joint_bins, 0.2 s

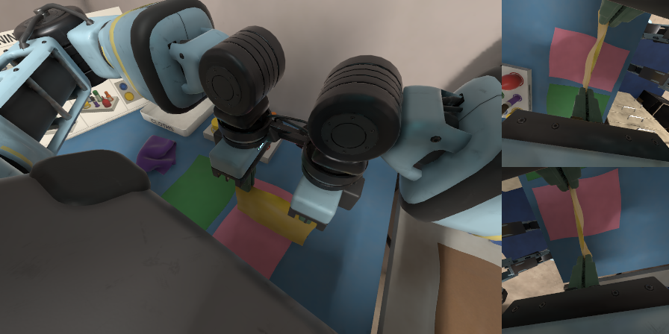R joints 119 3 -82 105 91 -98 4, 373 63 153, 1 0 -100, 99 13 1, 2. L joints 120 49 -81 134 97 -96 4, 363 179 155, 0 -1 -100, -99 -13 0, 2. Torso joints 369. Base. Head 36 52. Camera 188 43 483, 50 36 -79, 59 -81 0

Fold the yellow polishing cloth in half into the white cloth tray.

128 127 128 127 128 128 128 0 127 130 128 129 127 129 127 1 128 128 137 131 128 128
